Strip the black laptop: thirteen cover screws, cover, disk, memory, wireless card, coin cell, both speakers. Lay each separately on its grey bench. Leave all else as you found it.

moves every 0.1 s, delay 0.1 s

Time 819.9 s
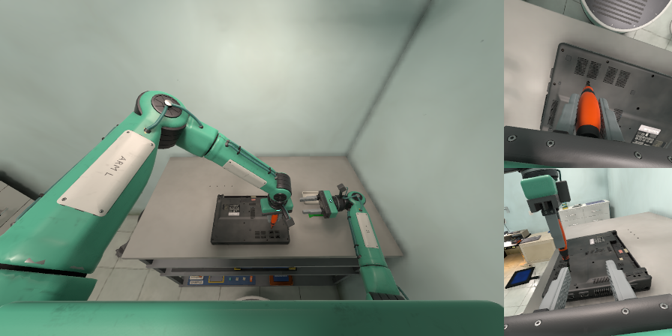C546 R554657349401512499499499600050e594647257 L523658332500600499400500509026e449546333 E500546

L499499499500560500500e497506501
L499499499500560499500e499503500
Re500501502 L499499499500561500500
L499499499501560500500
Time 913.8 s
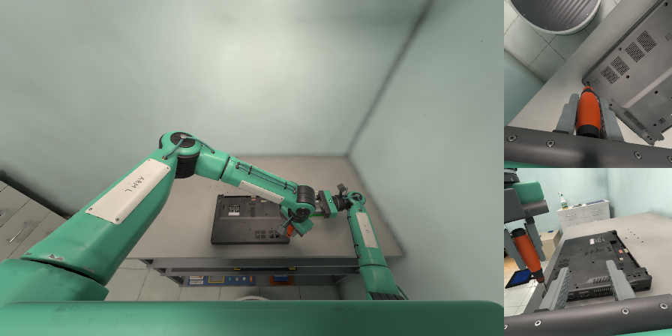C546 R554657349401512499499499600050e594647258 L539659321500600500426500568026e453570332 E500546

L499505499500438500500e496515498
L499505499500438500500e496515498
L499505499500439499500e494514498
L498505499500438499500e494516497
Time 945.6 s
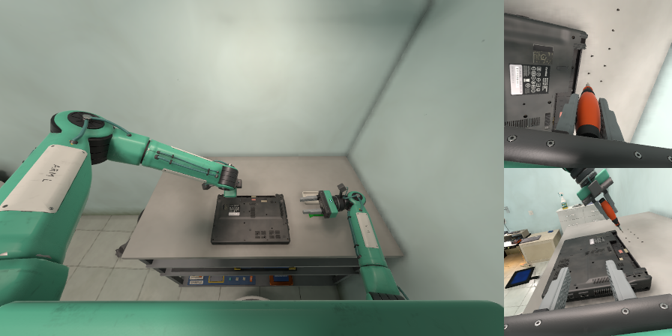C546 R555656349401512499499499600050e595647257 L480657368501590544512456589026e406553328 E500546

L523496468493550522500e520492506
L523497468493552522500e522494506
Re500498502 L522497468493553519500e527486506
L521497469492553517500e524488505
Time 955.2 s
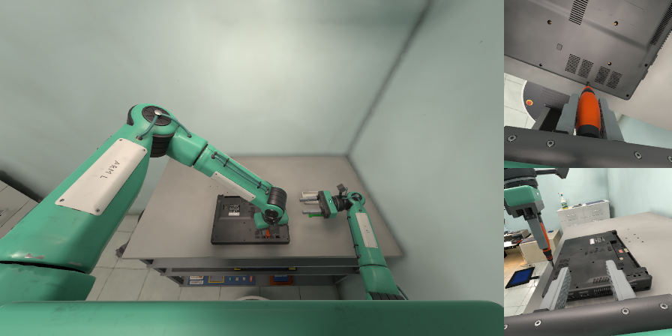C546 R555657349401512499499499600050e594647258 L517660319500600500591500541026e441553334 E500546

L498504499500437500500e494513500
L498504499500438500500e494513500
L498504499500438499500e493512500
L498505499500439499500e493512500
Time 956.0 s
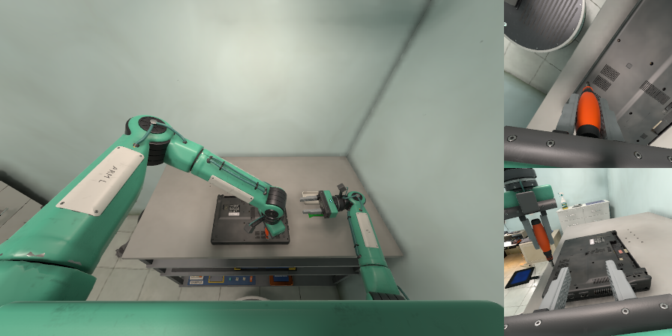C546 R555657349401512499499499600050e594647258 L517660319499600500439500579026e436561334 E500546

L498504499500439499500e491519498
L499504499499438499500e493517498
L499504499499438500500e494516498
L499505499500438500500e494519497
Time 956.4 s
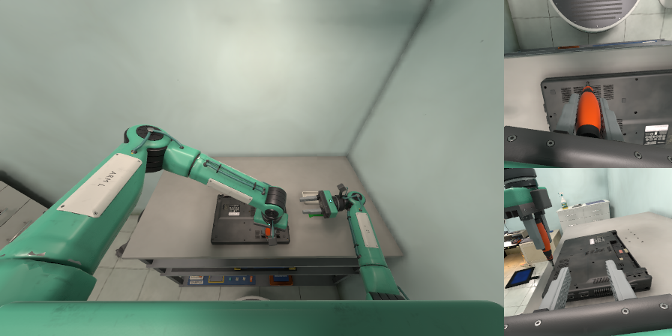C546 R555656349401512499499500600050e594647258 L517659319500600500400500502026e433566333 E500546

L499505499500438500500e492518497
L499505499500439499500e492520496
L499505499500438499500e492520496
L499505499500442499500e493521495
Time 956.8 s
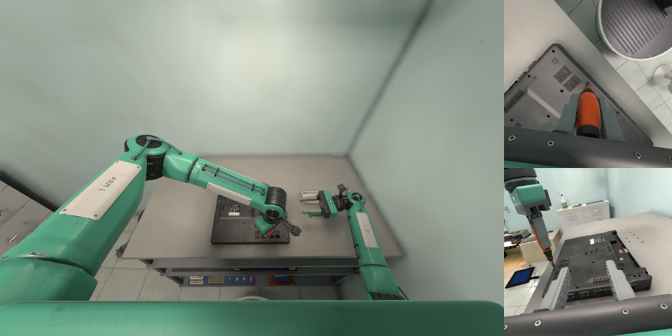C546 R555657349401512499499499600050e594647258 L517660319500600500435500424026e431573332 E500546

L499505499500462499500e495516496
hold
hold
L499505499500498500500
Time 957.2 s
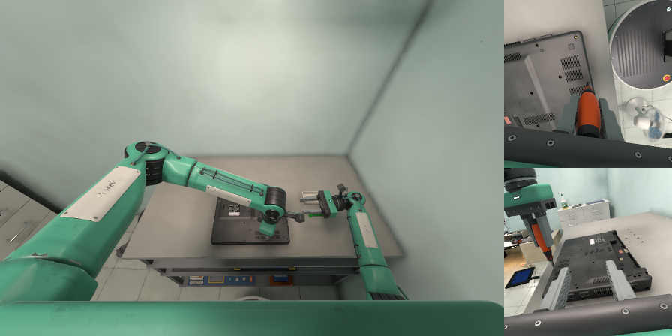C546 R555657349401512499499499600050e594647258 L517660319500600500463500407026e430576331 E500546

hold
hold
L499501499
L499498499500503499500
L499497499500524499500
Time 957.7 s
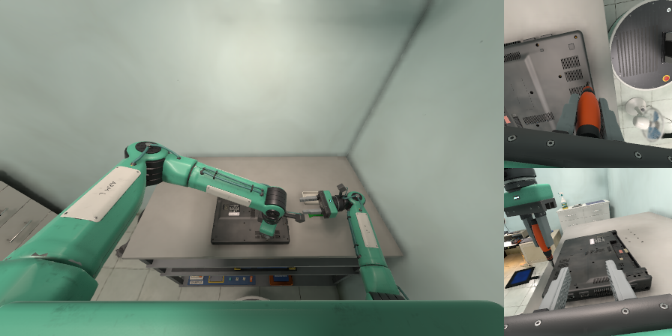C546 R555657349401512499499500600050e594647258 L517659319500600500463500407026e429576331 E500546

L499498499500547500500e504487503
L499498498500558500500e507482504
L499499498500559500500
L498499499500560500500e505484503
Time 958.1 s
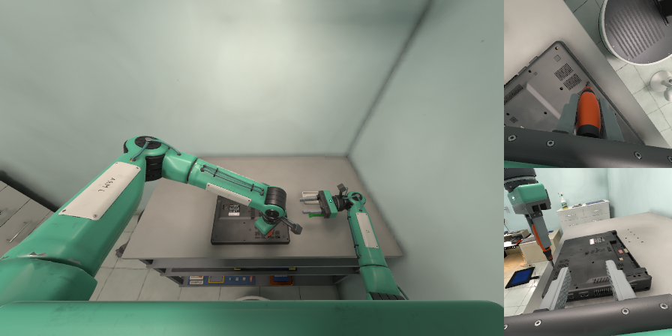C546 R555657349401512499499500600050e594647257 L517659319500600500413500451026e431570332 E500546

L498499500500559500500
L499499499500560500500
L499499499500561500500e507488501
L499499499500560500500
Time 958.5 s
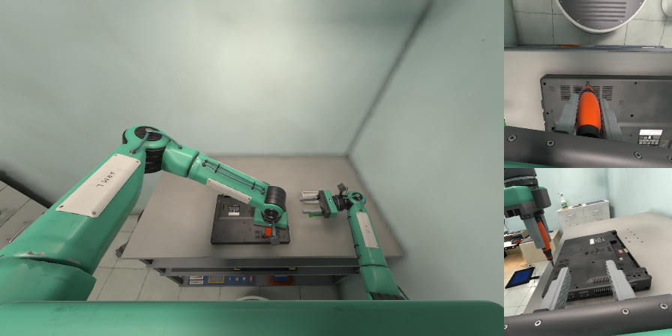C546 R555656349401512499499500600050e594646257 L517659319500600500407500537026e434564333 E500546

L499499499500560500500e508488501
L499500499500560500500
L499499500500560500500e506489501
L499499499500560500500
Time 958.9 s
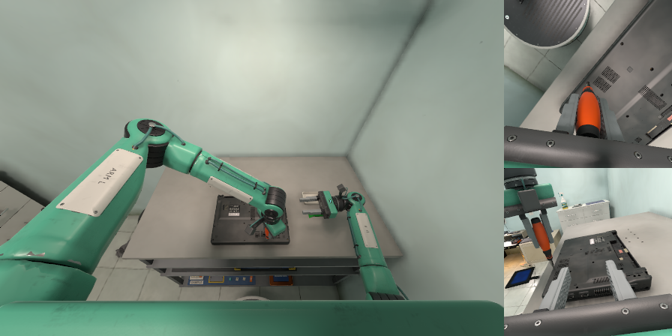C546 R554657349401512499499499600050e594647257 L517660319500600499471501596026e437559333 E500546

L499498499501560500500e507491500
Re500500502 L499499499500559500500
L499499500500560500500e506490501
L499500499500561500500
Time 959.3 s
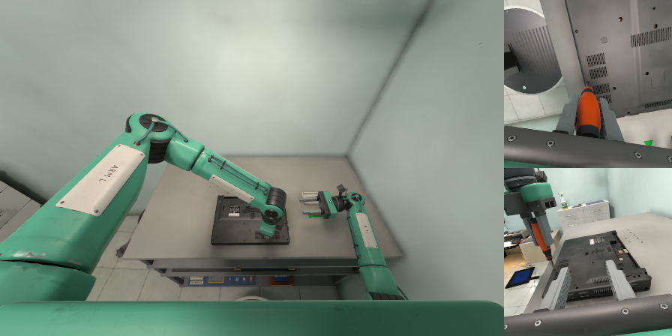C546 R554657349401512499499499600050e594647257 L517660319499600499556501583026e439555334 E500546

L500498499500561500500e505491500
L499500499500560500500
L499499499500559499500e503492500
Re500500502 L499499499500561499500
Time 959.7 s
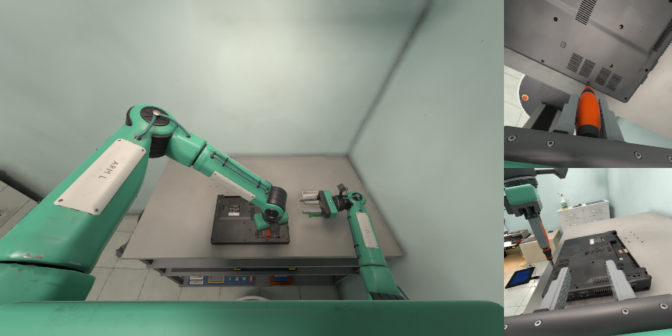C546 R554657349401512499499499600050e594647257 L517660319499600500600501507026e441552334 E500546

L499499499500560500500
L500500499500560500500e506496499
Re500499502 L500498499500560500500
L499498498500560500500
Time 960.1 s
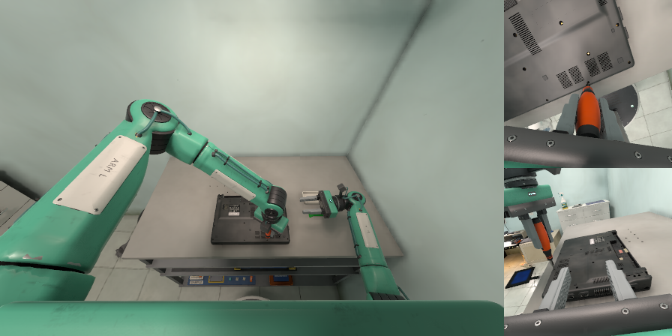C546 R555656349401512499499500600050e595647257 L517658319500600500568500427026e444547333 E500546

L499499499500556500500
L498504498500535500500
L499505499500509499500
L499504500500477499500e501504500
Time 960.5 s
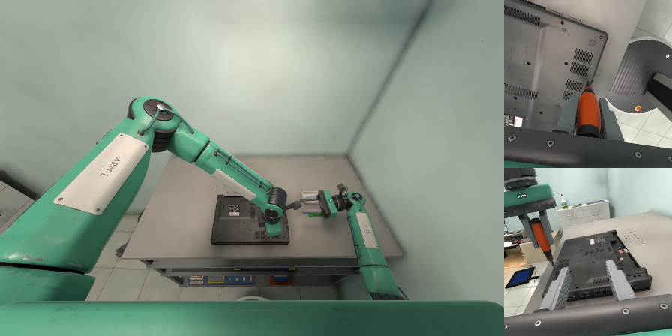C546 R554657349401512499499499600050e594647257 L517660319500600500510500401026e444548333 E500546

L499504500500453500500
L499504500500441500500
L499505499500438500500
L498504499500438500500e495511501
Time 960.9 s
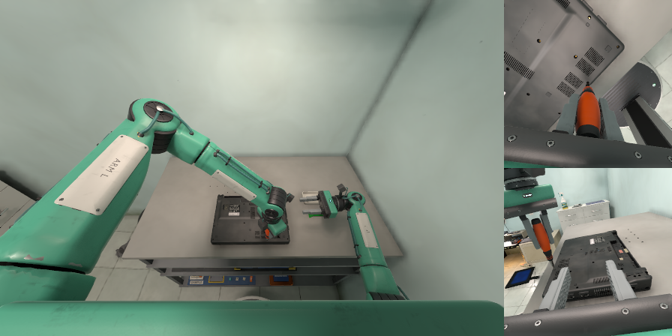C546 R554657349401512499499499600050e594647258 L517660319499600500570500428026e442551334 E500546

Re499501502 L498504499500438500500e496509500
L498505499500438500500e496511501
L498504499500438500500e495511501
L498504499500439500500
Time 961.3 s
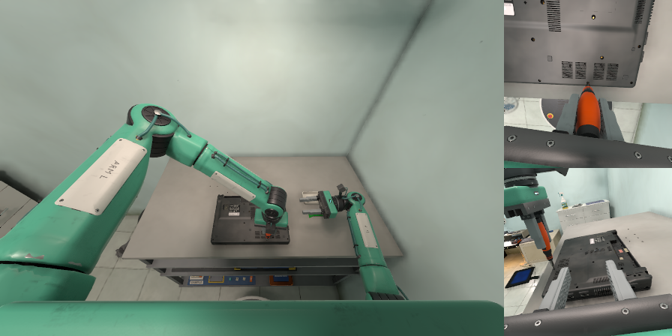C546 R554657349401512499499499600050e594647258 L517660319500600500599500510026e441553334 E500546

L498504499500439500500
L498504499500438500500e493513500
L498504499500438500500e493512500
L499505498500438500500e494513500
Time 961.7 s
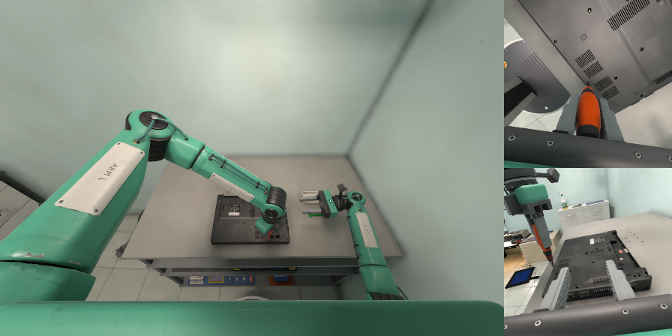C546 R555657349401512499499499600050e594647258 L517660319500600500555500584026e438557334 E500546

Re500499502 L499505498500438500500e494515499
L499504499500438500500e493515499
L499505499499438499500e491515499
L498505499500438499500
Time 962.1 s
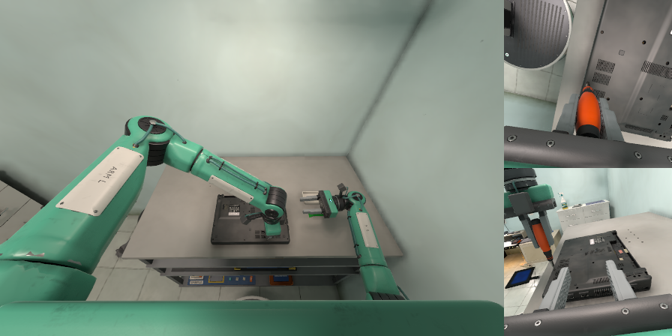C546 R555657349401512499499499600050e594647258 L517660319499600500469500595026e436562334 E500546

L499504498500438499500
L499504499500438500500e492517498
L499504499500438499500e494518497
L499504499500438499500e493517497
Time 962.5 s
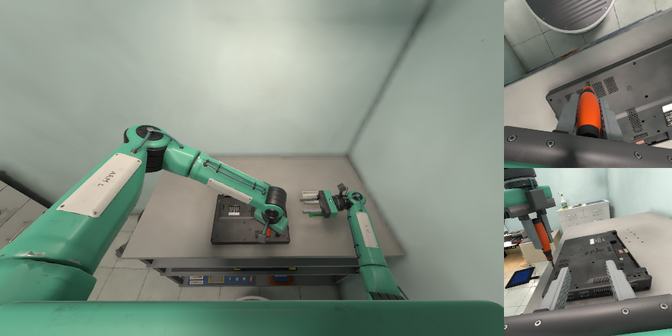C546 R555656349401512499499499600050e594647258 L517659319500600500406500535026e433567333 E500546

L499504499500438499500e493520496
L499504499500437499500e493520496
L499504499500438499500e493519496
L499504499500439499500e493521495
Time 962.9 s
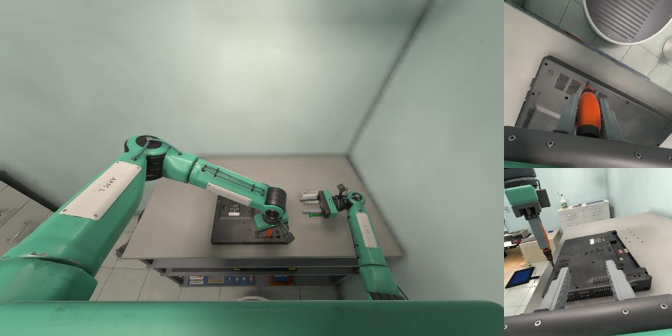C546 R555657349401512499499499600050e594647258 L517659319500600500414500449026e430574332 E500546

L499504500500442499500e493520495
L499504499500462500500
hold
hold
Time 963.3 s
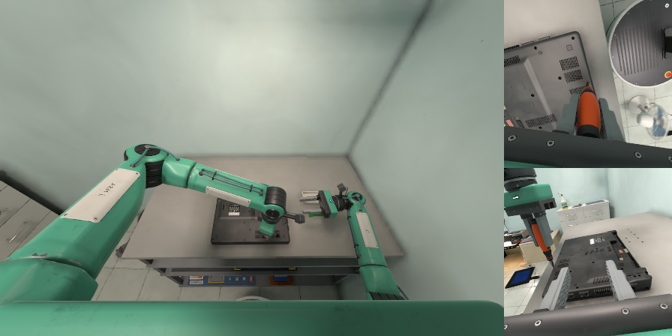C546 R555656349401512499499499600050e594647258 L517659319500600500463500407026e429578330 E500546

hold
L498501499
L498498499500503499500
L499498499500523499500
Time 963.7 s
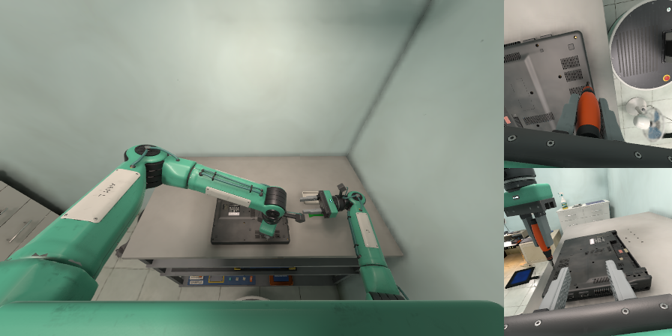C546 R555656349401512499499500600050e594647257 L517659319500600500461500408026e428578330 E500546

L499498499500546500500e505487503
L499498499500558501500
L499498499500560500500e506482504
L499499499500559500500
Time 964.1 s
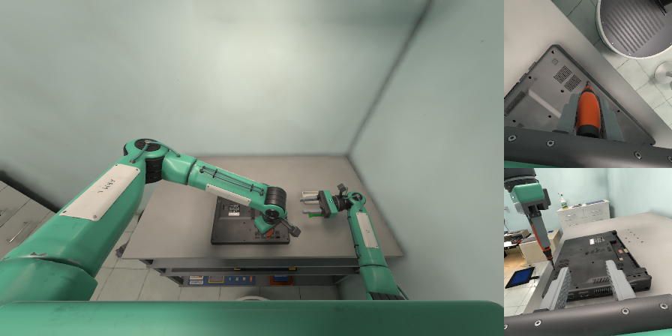C546 R555657349401512499499500600050e594647257 L517659319500600500404500472026e430572332 E500546

L499499499500560500500e506484503
L499499499500560500500
L499499499500560500500e506486502
L499499499500559500500
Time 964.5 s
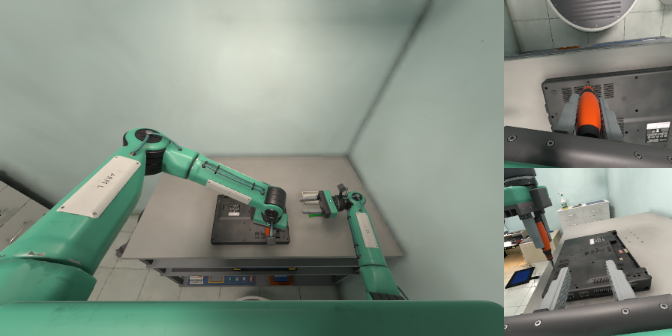C546 R555657349401512499499499600050e594647257 L517659319500600500412500548026e433566333 E500546

L499499499500560500500
L498500499500560500500e507489501
L498499499500560500500
L499498500500560500500e506488501
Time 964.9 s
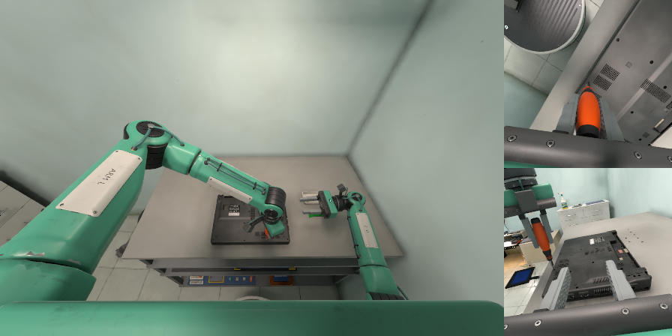C546 R555657349401512499499499600050e594647257 L517659319500600499482501598026e435561333 E500546

L500499499500561500500
L499499499501560500500e508491500
Re500499502 L499499499500560500500
L499499500500560500500e506489501
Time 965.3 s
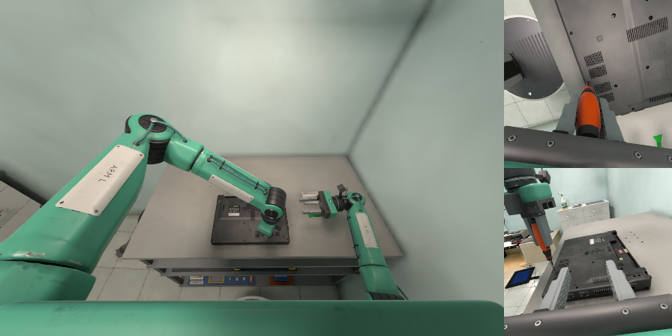C546 R555658349401512499499499600050e594647257 L517660319500600500566501575026e438557334 E500546

L499500499500560500500
L500498499500560499500
L499499499500560500500e503494500
L499499499500560500500e505490500
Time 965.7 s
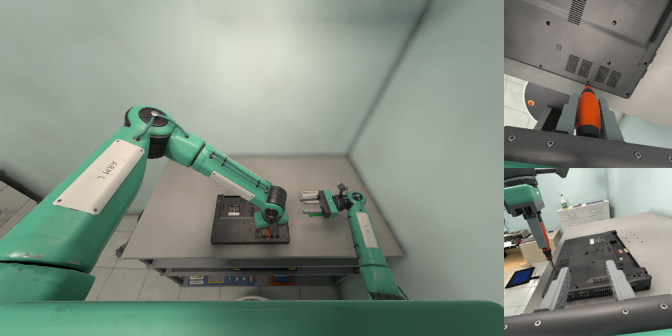C546 R555656349401512499499500600050e594647257 L517659319500600500600500496026e440553333 E500546

L499499499500560500500
L499499499500560500500e503493500
L499499499500560499500
L500499499500561499500
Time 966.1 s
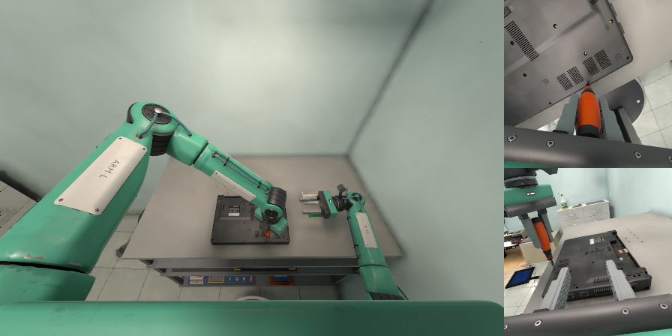C546 R554658349401512499499499600050e594647257 L517660319500600500559500419026e442551333 E500546

L499500499500556500500e506496499
L499502499500535500500
L500505498500509500500
L499505499500478500500
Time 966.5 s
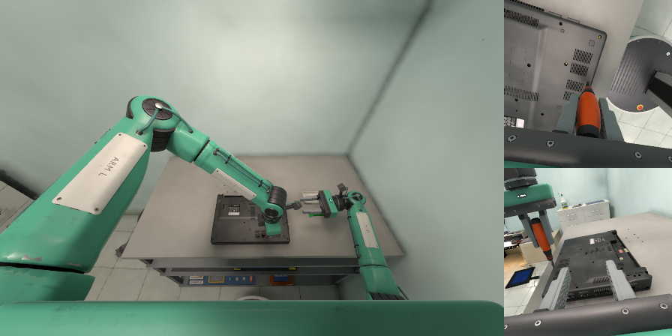C546 R554656349401512499499500600050e594647257 L517659319499600500512500401026e444548333 E500546

L499505499500453499500
L498505499500441499500e494511501
L498505499500438500500e495510501
Re500500502 L498505499500438500500e496511500
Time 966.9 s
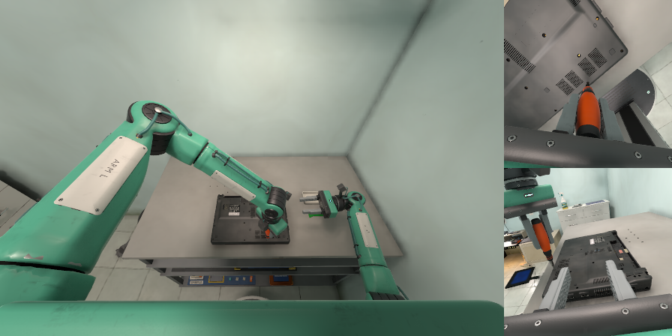C546 R555658349401512499499499600050e594647258 L517661319500600500577500437026e442552334 E500546

L498505499500438500500e495513501
L498505499500439500500e496513500
L498505499500439500500e496513500
L498505499500438500500e494514500
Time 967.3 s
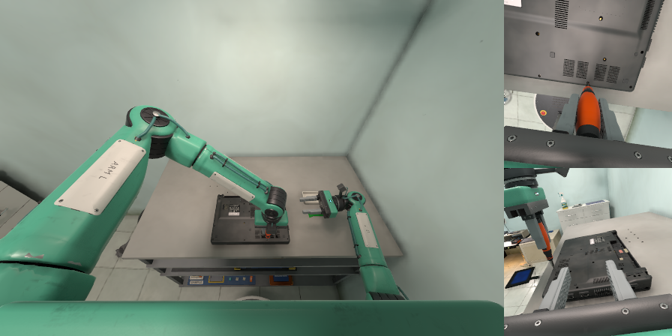C546 R555657349401512499499499600050e594647258 L517659319500600500598500521026e440554334 E500546

L498505499500439500500e493514500
L498505499500438500500e492513500
L498505499500438500500e495515499
Re500499502 L498505498500438500500e493515499
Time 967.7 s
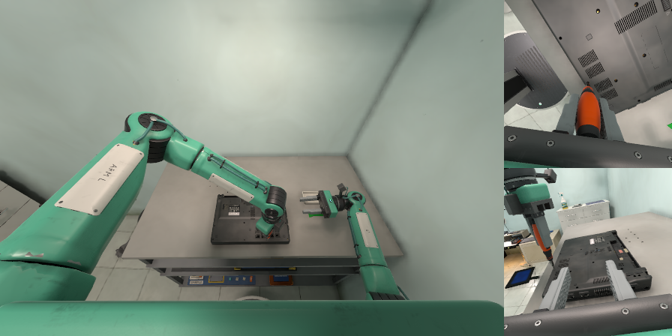C546 R555657349401512499499499600050e594647258 L517660319500600500545500589026e437559334 E500546

L498505498500438499500e492516499
L499505499500438500500e493516499
L499505499499438500500e494518498
L499505499499438500500e493518498
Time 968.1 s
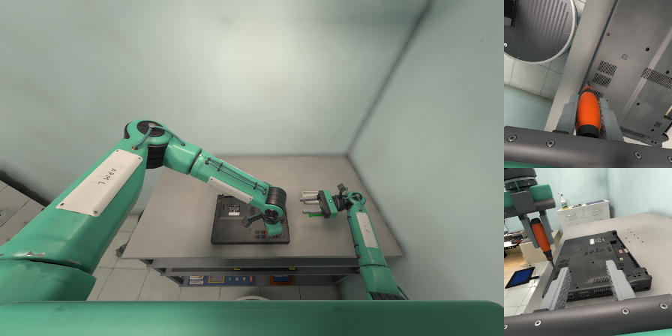C546 R555657349401512499499499600050e594647258 L517660319499600500459500591026e435564333 E500546

L499505498500437499500e491517498
L499505498500438499500e493520497
L499505499500439499500e492519497
L499505499500438499500e492521496
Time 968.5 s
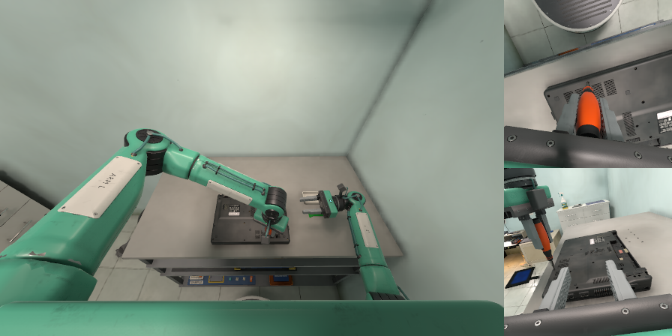C546 R555657349401512499499499600050e594647258 L517659319500600500403500525026e432569333 E500546

L499505499500438499500e492520496
L499505499500438499500e492521495
L499505499500438499500e492521495
L499505499500438499500e493522494
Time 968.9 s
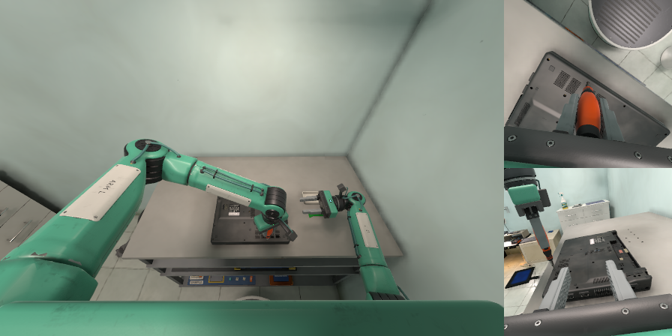C546 R555657349401512499499499600050e594647258 L517659319500600500420500440026e429576331 E500546

L499504500500442499500e493522494
L499501500500464500500e495513496
L499498499500485500500
hold
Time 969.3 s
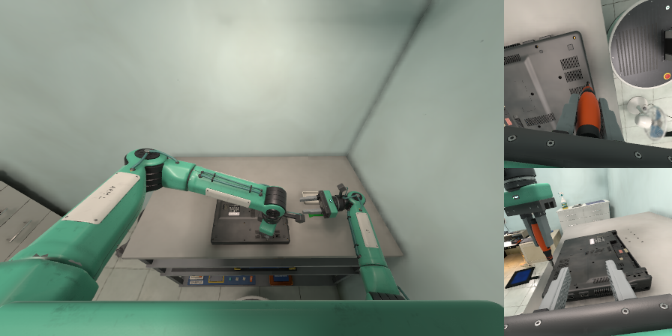C546 R555657349401512499499500600050e594647257 L517659319500600500463500407026e428581329 E500546

L499498499
hold
hold
L499499499500525500500
L499499499500550500500e504484505
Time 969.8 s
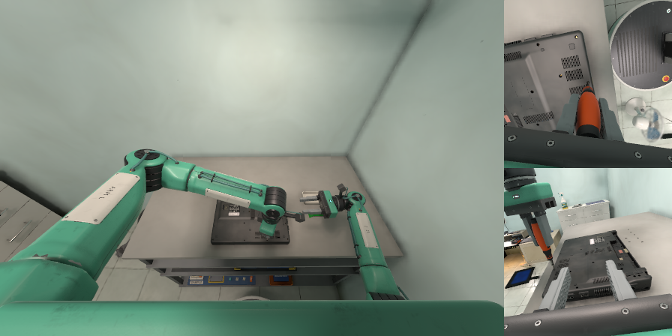C546 R555657349401512499499499600050e594647257 L517659319500600500460500408026e428580329 E500546

L499499499500559500500
L499499499500560500500e505483504
L499499498499560500500
L499498499500560500500e507485503
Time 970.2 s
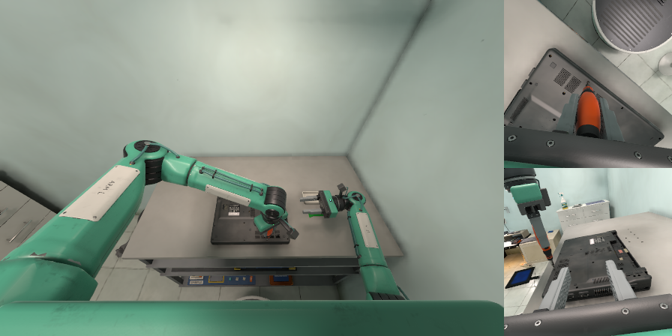C546 R555657349401512499499499600050e594647257 L517659319500600500404500472026e430573331 E500546

L499499499500560500500
L498499499500560500500e506484503
L498499499500560500500
L499499499500559500500e506486502
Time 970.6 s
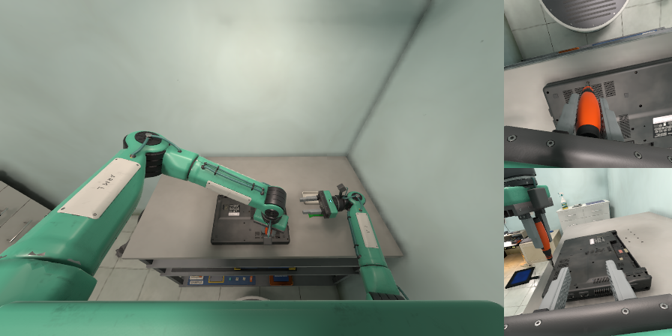C546 R554657349401512499499500600050e594647257 L517659319500600500418500557026e432566333 E500546

L499499499500560500500
L499499499500560500500
L499499500500560500500e508488501
L499499500500560500500
